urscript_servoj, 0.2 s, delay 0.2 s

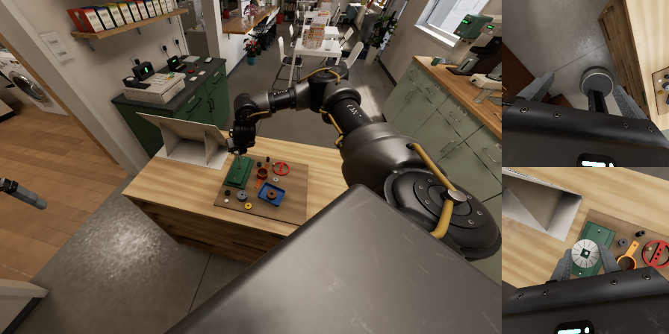R joints 90 40 -105 103 -68 -33 -15, 608 -312 180, 48 -13 -87, -26 -97 0, 46. L joints 119 36 -113 94 -84 23 144, 549 315 360, 0 0 -100, 0 -100 0, 110. Torso joints 870. Head -35 49. Camera 114 -44 713, 54 -37 -76, -57 -82 0
servoj([1.5754, 0.7032, -1.8410, 1.8011, -1.1804, -0.5678, -0.2635]) # right
rq_move(148) # right
servoj([2.0763, 0.6346, -1.9680, 1.6331, -1.4646, 0.3951, 2.5093]) # left
rq_move(0) # left
set_torso([0.870])
set_head([-0.6029, 0.8632])

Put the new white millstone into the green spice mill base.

servoj([1.5119, 0.7006, -1.8522, 1.7635, -1.1098, -0.6092, -0.3159]) # right
rq_move(169) # right
servoj([2.0761, 0.6334, -1.9682, 1.6317, -1.4646, 0.3953, 2.5090]) # left
